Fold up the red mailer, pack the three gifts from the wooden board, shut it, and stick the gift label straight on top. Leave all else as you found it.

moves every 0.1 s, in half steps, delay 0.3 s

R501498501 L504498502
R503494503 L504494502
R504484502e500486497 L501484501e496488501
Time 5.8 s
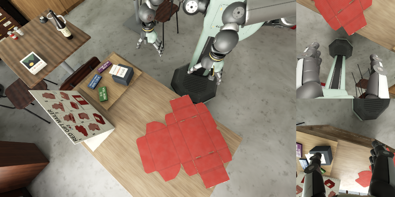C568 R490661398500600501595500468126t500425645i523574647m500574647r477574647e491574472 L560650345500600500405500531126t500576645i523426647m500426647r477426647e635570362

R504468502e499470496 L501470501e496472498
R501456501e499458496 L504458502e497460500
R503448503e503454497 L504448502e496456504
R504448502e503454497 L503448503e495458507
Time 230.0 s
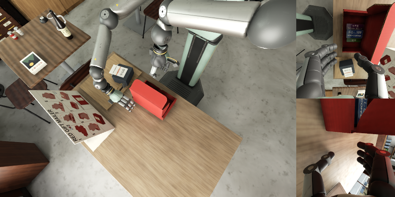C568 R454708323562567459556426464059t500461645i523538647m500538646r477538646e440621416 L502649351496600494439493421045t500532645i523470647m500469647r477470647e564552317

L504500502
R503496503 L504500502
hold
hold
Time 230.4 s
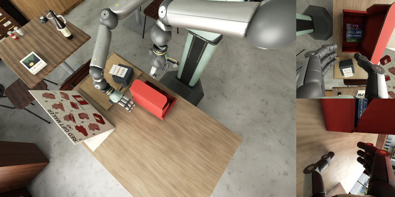C568 R454708323562567459556426464059t500461645i523538647m500538646r477538646e440621416 L501649351496600494440493421045t500532645i523470647m500469647r477470647e564552317

hold
R507500505t500503500i500497500m500497500r500497500 L485500481501500499500
R511502506t500507500i500493500m500493500r500493500 L464500457501498499500
R514504509t500510500i500490500m500490500r500490500 L446500438503498497500
R515506511500498500500t500512500i500488500m500488500r500488500 L436498426504498496500
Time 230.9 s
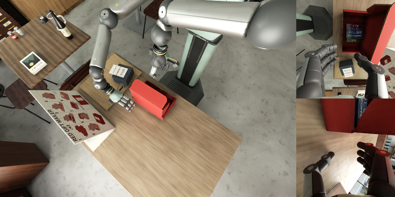C568 R454708323562567459556426464059t500461645i523538647m500538646r477538646e439621416 L502650351496600494440493421045t500532645i523470647m500469647r477470647e564552317

R516506512t500512500i500488500m500488500r500488500e498498504 L433498423504498499500
R518506514500498500500t500511500i500489500m500489500r500489500 L436502426504498499500
R514504512t500508498i500496499m500496499r500497499 L457508450
R512502508t500501500i500499500m500499500r500500501 L476516473500500500500
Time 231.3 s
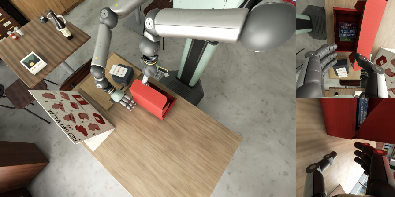C568 R456709325562567459556426464042t500469645i523529647m500529647r477529646e439622418 L490650339499600497440497420045t500532645i523470647m500469647r477470647e559555318

R510498505t500501500i500498500m500498500r500498500 L499524501500500500500
Rt500505499i500497500m500497500 L515532519e497512494
Rt500516494i500492497m500492497r500491497 L524534529497500503500
Rt500525489i500487495m500487495r500487495 L527532532
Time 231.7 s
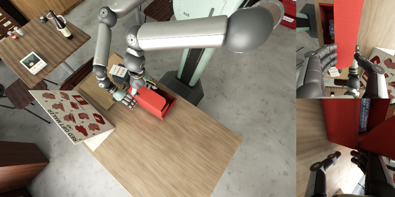C568 R458711327563567460557426464024t500479644i523520646m500521646r477521646e438621421 L479652327500600500441500419045t500532645i523469647m500469647r477469647e552559321

Rt500518493i500490497m500490497r500490497 L527532532496498504500
Rt500490505i500505503m500505503r500504503 L528542534494500505500i500501499
Ri500509504r500508504 L528556534491500505500r500502500
Ri500510504 L525568531491500505500t500501501r500502499
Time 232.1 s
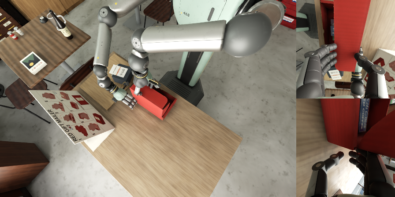C568 R459711328563567460557426464005t500491640i523513644m500513644r477514644e438621421 L483658332499600498441498419046t500532645i523469647m500469647r477469647e553561319

Ri500509503 L524580529488500505500t500499501i500505499m500505499r500505499
Ri500509502m500501500 L521586524485500508500t500495502i500509499m500509499r500509499
Ri500510502 L516588518484500509500t500491501i500516497m500516497r500516497
R514502512500496500500i500511501 L514584512481500512500t500485498i500525495m500525495r500525495
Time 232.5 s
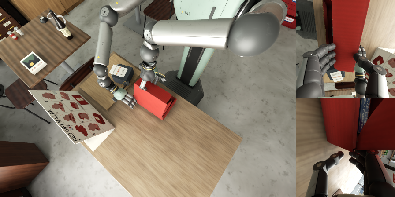C568 R459710328562567459557426464015t500484644i523513646m500517647r477517647e438621420 L488662340490599488442484420046t500529642i523465647m500465647r477464647e555561317

Ri500512501 L510578508478498514500t500483497i500530494m500530494r500530494e447540531
Ri500513502 L506572503477498516500i500532494r500532494e440542544
Ri500514502 L500568500479496516500
Ri500516503 L495558494484494512500m500533494
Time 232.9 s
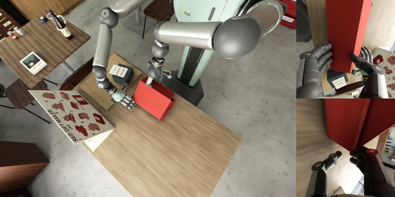C568 R456711325561568459556426463019t500481645i523513646m500518647r477518647e439621418 L494675346479594472444465425046t500519637i523455648m500455648r477454648e548565321

Ri500517503 L492546488496492504500
Ri500518503 L488532484509492498500
Ri500519503 L488520478519492488500
Ri500520503 L487508477526492481500
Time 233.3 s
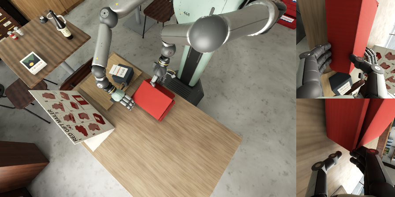C568 R455711326562567459556426462019t500481645i523512645m500518647r477518647e439621419 L497685351469586460447449432046t500517637i523454648m500454648r477453648e535573333

Ri500520503 L486504478532492479500
Ri500520503 L483504481534492478500
Ri500521503 L483508481532492479500
Ri500521503 L484512482534490480500
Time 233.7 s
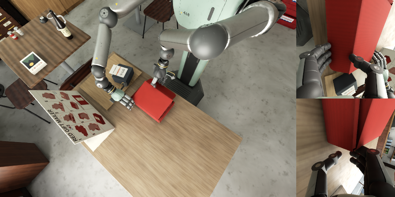C568 R455710326562567459556426463019t500481645i523514646m500518647r477518647e438621419 L498691353478592469443462428045t500517638i523454648m500454648r477453648e539575326

Ri500521503 L484514482529490482500
L483514481523492487500e508522488
L499514496519496488500t500523508i500495502m500498501r500499501e503520492
Ri500502500 L503508500510498493500t500528510r500487504e500514497
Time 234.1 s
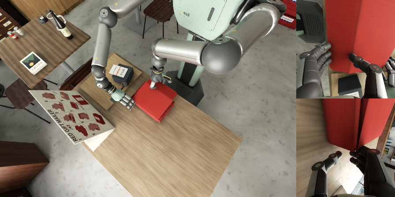C568 R455711326562567459556426463019t500481645i523516646m500518647r477518647e438621419 L499693353496600493439493421045t500517639i523454648m500454648r477453648e547579317

Ri500498500 L504506502t500529508i500487503m500486503e499510499
Ri500494500 Lt500525505m500494501r500495501
Ri500492500 Lt500525504m500498500
Ri500490499 Lt500524504
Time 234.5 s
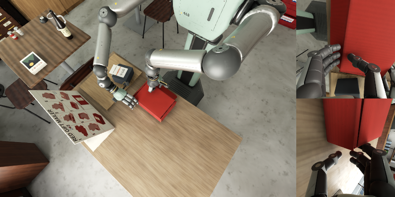C568 R458711328563567460557426464019t500481645i523534649m500518647r477518647e437621421 L497695351505600506441508420025t500517641i523475646m500475646r477474646e548582315

Ri500488498 Lt500524504
Ri500488498 L502510496500500500500t500525503i500499500m500499500r500499500
Ri500489498 L501512499494502505500t500529502i500495500m500496500r500496500
Ri500492498 L504512502487504509500t500532500i500492500m500493500r500493500
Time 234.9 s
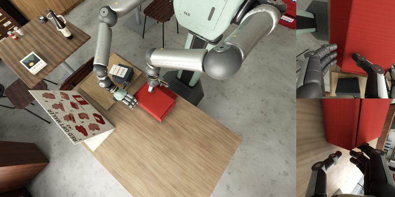C568 R459710327562567460557426465020t500481645i523529649m500518647r477518647e438621421 L497694352505600506441508419040t500527643i523470646m500469647r477469647e548582315

Ri500493498 L505512506482504513500t500529499
L504510507479506516500t500521498
Ri500498499 L504504510476506519500t500508499
Ri500502501 L505500512475506520500t500499500
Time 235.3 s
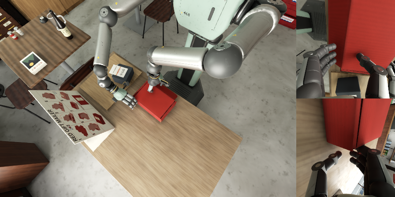C568 R459711328562567460557426465020t500481645i523518647m500518647r477518647e438621421 L497694352500600500440500420059t500543645i523466646m500466647r477466647e547581315

Ri500504501 L505500514473506521500t500494501
L504502513475504520500t500485501i500504500m500504499r500504499e461498546
Ri500503501 L499504511475502520500t500483501i500505500r500505499e456506553
Ri500503501 L497502508475500520500t500484500m500505499e461526543
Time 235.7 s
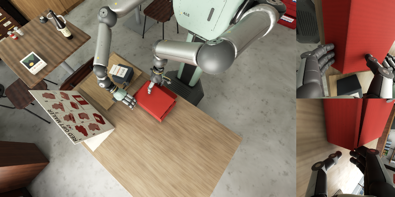C568 R458711328562567460557426465020t500481645i523514645m500518647r477518647e437621421 L497696353486598483438478425080t500561644i523462646m500463647r477462647e543580320

L494498505479500519500t500487500i500504500m500503500r500504500e472532531
L490492498484500515500t500489499m500502500r500503500e479520527
Ri500502500 L490484492t500498500i500496500m500495501r500495500e492502512
L491478490i500494500
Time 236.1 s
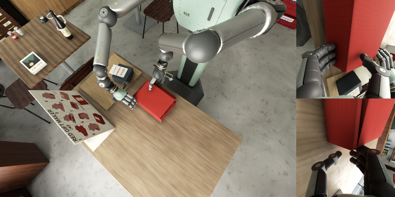C568 R458711328563567460557426465020t500481645i523517647m500518647r477518647e438621421 L496697356471589465442455432062t500545645i523465646m500466646r477466646e534582330

L489476488503500497500i500494500r500494500
L489476485509500492500m500498500r500496500
L488474484513500491500r500498501
L488476484513500491500
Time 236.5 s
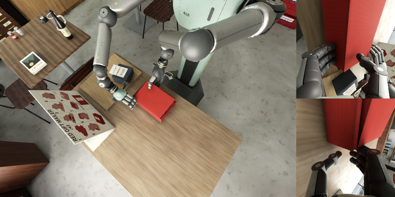C568 R458711328562567460557426465020t500481645i523518647m500518647r477518647e438621421 L493694355465585459445447436058t500538645i523463647m500463647r477463646e532583333

L488482484512500489500i500502500m500502500r500501501
L487488482510500491500m500503500r500502500
L488494484510500493500i500504500m500504500r500503500
R504498502 L491498487507500496500m500505500
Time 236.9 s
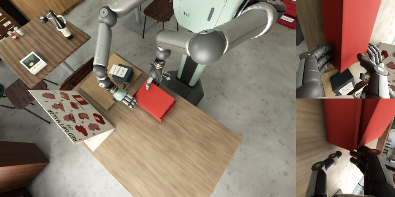C568 R458711327562567460557426465020t500481645i523518647m500518647r477518647e438621421 L491689352472590466442456432063t500540645i523458647m500459647r477459647e539578326

L493500490i500505500m500506500r500505500
Li500506500m500507500
Li500507500r500507500
Li500508500m500508500
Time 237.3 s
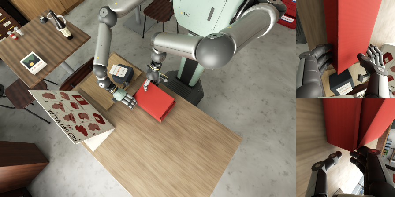C568 R458711327562567460557426464020t500481645i523517646m500518647r477518647e438621421 L489687349477594473439465429064t500540645i523458647m500458647r477458647e542578321

L500500494i500509500m500509499r500508499
Ri500504501 L503498497i500509500m500509499r500508499
L504494499i500509499m500509499r500508499
L501488499i500508499m500508499r500507499
L499486496m500507500r500506500
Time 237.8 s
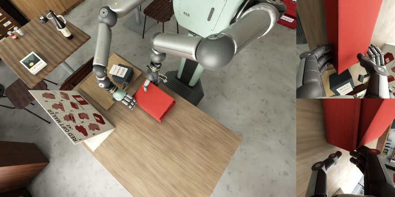C568 R458711327562567460557426464020t500481645i523517646m500518647r477518647e438621420 L489687349478594474439466429062t500540645i523460647m500460647r477460647e543578321

L497486494
Ri500505501 L499490496i500504500
L500494500m500503500r500502500
Li500501500m500502500r500501500
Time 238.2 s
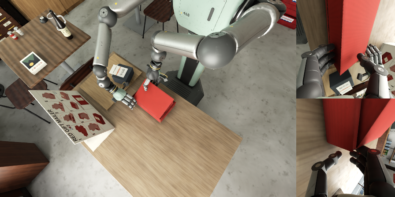C568 R458711327562567460557426464020t500481645i523517646m500518647r477518647e438621421 L489685349477594473439465429057t500540645i523465646m500465646r477465646e543577321

L501498499m500501500
Li500500501m500500501r500499500
L500500497501500499500i500499501m500499500
L499502496506500495500i500499501m500499500r500499500
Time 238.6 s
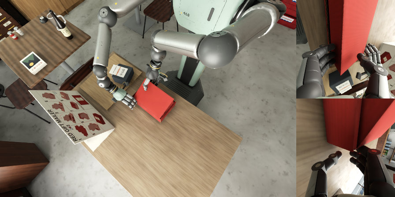C568 R458711327562567460557426464020t500481645i523518646m500518647r477518647e438621421 L489684349477594473439465429056t500540645i523466646m500466646r477466646e543576321

L497506494512500492500i500499500m500499500r500499500
L496510496516500488500
L496512496518500487500
L500514497513500491500m500501500
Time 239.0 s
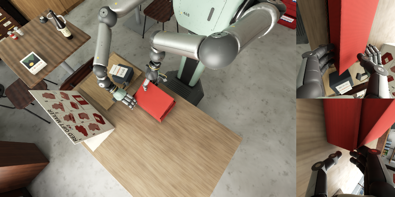C568 R458711327562567460557426465020t500481645i523518647m500518647r477518647e438621421 L488684349480595476438469428059t500540645i523463647m500463647r477463646e544576320

L503518500507500496500r500501500
L506520503499500501500
L505520506493500507500
L507516507490500509500
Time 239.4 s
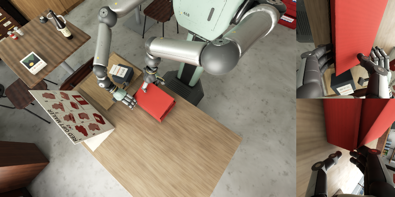C568 R458711327563567460557426465020t500481645i523518647m500518647r477518647e438621421 L488688348489598486436482425060t500540645i523461647m500461647r477461646e546579318

L507512505491500508500
L504506502
Li500503499r500502500
Lm500503499
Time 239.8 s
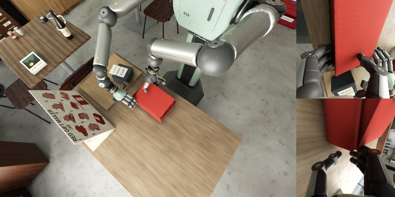C568 R458711327562567460557426465020t500481645i523518647m500518647r477518647e438621421 L489691349485597481437476426061t500540645i523461647m500461647r477461646e544582319

hold
L503500500r500503501
L506500503506500497500i500503500m500503500
L507502505512500492500
Ri500503501 L510502508518500487500t500499500r500502500
L512504508521500481500e508506490
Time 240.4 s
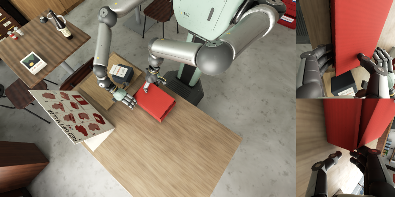C568 R458711327562567460557426465020t500481645i523518647m500518647r477518647e438621421 L489692350484597481437475426060t500540645i523462646m500462646r477462647e543582319

Ri500500501 L515504508521500481500t500498500i500499500m500499500r500500499
Ri500498499 L515506511522500483500r500499499
Ri500497499 L514510509519500485500t500497500
L510514505515500487500
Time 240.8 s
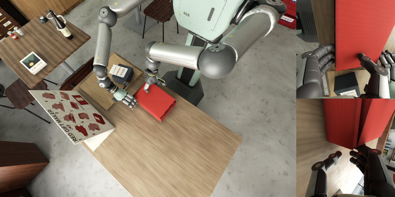C568 R459711327563567460557426465020t500481645i523521648m500518647r477518647e438621421 L491693351495600494435492424059t500541645i523464646m500464646r477464647e545583317

L506512503509500492500r500499500
L503508503506500497500
Lt500498500
hold
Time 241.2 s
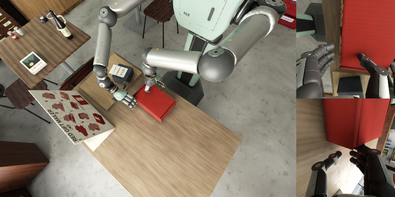C568 R459711328562567460557426465020t500481645i523519647m500518647r477518647e438621421 L493695353506600506436508424059t500540645i523463646m500463646r477463646e546587316

hold
R490492507500504500500t500499500 L504494504i500501500m500501500r500501500
R475482514500508500500t500496500i500503500m500504500r500504500 L506482503503500497500t500495500i500504500m500504500r500504500
R462470524500510500500t500495500i500504500m500505500r500505500 L509468492501492499500t500495500i500505500m500505500r500505500
